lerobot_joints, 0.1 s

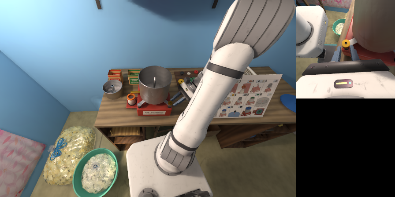R joints 44 20 129 29 72 21, 329 -116 148, -7 72 -69, 99 11 0, 28. Torso joints 505. Base. Camera -4 131 689, 59 -14 -80, -24 -97 0
{"j1.pos": 44.0, "j2.pos": 19.8, "j3.pos": 128.7, "j4.pos": 29.1, "j5.pos": 72.3, "j6.pos": 20.5, "grip.pos": 26, "t1.pos": 505.3, "forward.pos": 0.0, "left.pos": 0.0, "turn_left.pos": 0.0}

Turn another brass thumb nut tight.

{"j1.pos": 42.4, "j2.pos": 19.6, "j3.pos": 129.0, "j4.pos": 30.2, "j5.pos": 71.7, "j6.pos": 21.2, "grip.pos": 26, "t1.pos": 505.4, "forward.pos": 0.0, "left.pos": 0.0, "turn_left.pos": 0.0}
